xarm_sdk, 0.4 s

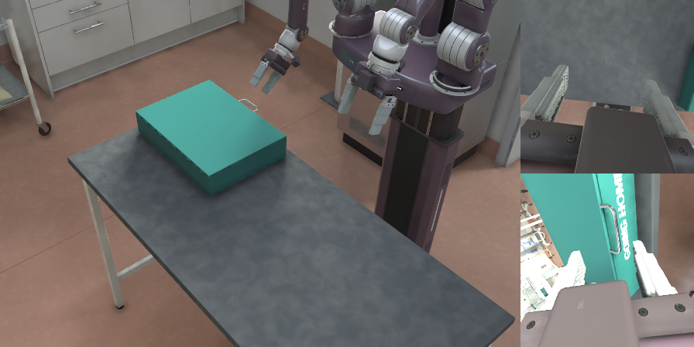R 199 -446 148, 72 -1 -70, -70 1 -72, 61. L 424 182 473, 38 -2 -93, -5 -100 0, 92. Base. Camera 1330 913 1317, -48 -58 -66, -77 64 0
right.set_servo_cartesian([198.8, -446.5, 148.1, -134.0, 0.3, -90.7])
right.set_gripper_position(550)
left.set_servo_cartesian([423.8, 181.9, 472.7, 180.0, -22.3, -2.7])
left.set_gripper_position(830)
base.move(0.0, 0.0, 0.0)

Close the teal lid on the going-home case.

right.set_servo_cartesian([190.4, -446.4, 197.4, -139.7, 0.2, -90.4])
right.set_gripper_position(726)
left.set_servo_cartesian([424.1, 181.9, 472.7, 179.9, -22.3, -2.7])
base.move(0.0, -0.1, 0.0)
